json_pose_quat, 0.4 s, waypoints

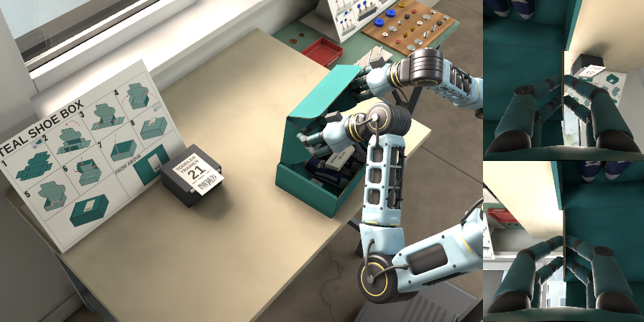R 492 -113 995, 71 -7 -70, 10 100 0, 0, tips 19 -6 130, 19 8 130, -19 7 130, -19 -6 130. L 496 106 995, 71 5 -70, -8 100 0, 0, tips 18 6 131, 19 -8 130, -19 -7 131, -19 6 130. Base. Camera 206 807 1866, 34 -51 -79, -82 -57 1
{"right": {"position": [0.492, -0.113, 0.995], "rotation": [0.389, 0.045, 0.920, -0.020], "gripper": 0.000, "thumb": [0.019, -0.006, 0.130], "index": [0.019, 0.008, 0.130], "middle": [-0.019, 0.007, 0.130], "ring": [-0.019, -0.006, 0.130]}, "left": {"position": [0.496, 0.106, 0.995], "rotation": [0.388, -0.036, 0.921, 0.013], "gripper": 0.000, "thumb": [0.018, 0.006, 0.131], "index": [0.019, -0.008, 0.130], "middle": [-0.019, -0.007, 0.131], "ring": [-0.019, 0.006, 0.130]}, "base": [0.000, 0.000, 0.000]}

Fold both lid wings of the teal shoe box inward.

{"right": {"position": [0.469, -0.110, 0.980], "rotation": [0.475, 0.051, 0.878, -0.021], "thumb": [0.019, 0.008, 0.122], "index": [0.019, -0.012, 0.119], "middle": [-0.019, -0.013, 0.118], "ring": [-0.019, 0.012, 0.120]}, "left": {"position": [0.475, 0.110, 0.980], "rotation": [0.474, -0.035, 0.880, 0.005], "thumb": [0.018, -0.009, 0.123], "index": [0.019, 0.013, 0.119], "middle": [-0.019, 0.017, 0.117], "ring": [-0.019, -0.012, 0.120]}}
